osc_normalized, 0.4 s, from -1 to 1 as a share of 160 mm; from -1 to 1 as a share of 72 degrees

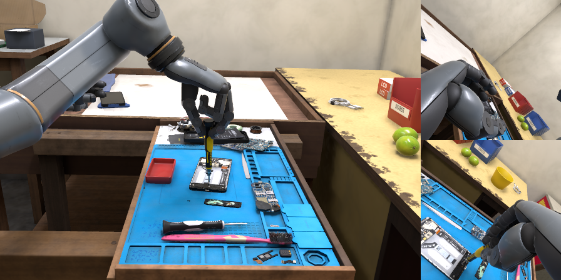R 719 -147 124, 8 -2 -100, 92 -39 8, 4, tips 17 35 123, 24 56 124, 6 54 124, -14 43 56. L 549 22 160, 89 -45 -2, -45 -89 -5, 43, tips 17 -17 124, 26 -76 125, 6 -76 125, -13 -40 67. Camera 451 -746 353, 39 85 -36, 91 -40 3

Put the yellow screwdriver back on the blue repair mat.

[0.007, -0.001, -0.006, 0.000, 0.000, -0.126, 1.00, 0.000, 0.000, 0.000, 0.000, 0.000, 0.000, 0.000, 0.000, 0.000, 0.000, 0.000, 0.000, 0.000, 0.000, 0.000, 0.000, 0.000, 0.000, 0.11, 0.000, 0.000, 0.000, 0.000, 0.000, 0.000, 0.000, 0.000, 0.000, 0.000, 0.000, 0.000]
